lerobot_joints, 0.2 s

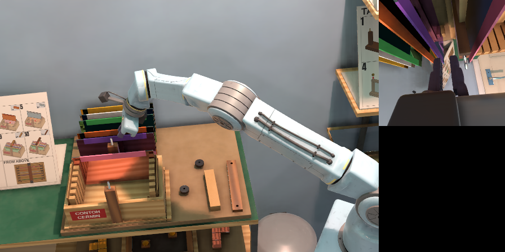R joints -4 62 -27 54 39 58 99, 826 -31 190, 46 23 -86, -51 86 -4, 13. Torso joints 588. Base. Camera 40 873 1218, 39 -64 -66, -88 -46 -7
{"j1.pos": -4.4, "j2.pos": 61.9, "j3.pos": -27.0, "j4.pos": 54.4, "j5.pos": 38.7, "j6.pos": 57.9, "j7.pos": 99.2, "grip.pos": 18, "t1.pos": 588.1, "forward.pos": 0.0, "left.pos": 0.0, "turn_left.pos": 0.0}

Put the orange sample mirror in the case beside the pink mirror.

{"j1.pos": -1.8, "j2.pos": 65.9, "j3.pos": -28.4, "j4.pos": 45.5, "j5.pos": 36.3, "j6.pos": 62.1, "j7.pos": 100.9, "grip.pos": 18, "t1.pos": 588.2, "forward.pos": 0.1, "left.pos": 0.0, "turn_left.pos": 0.0}
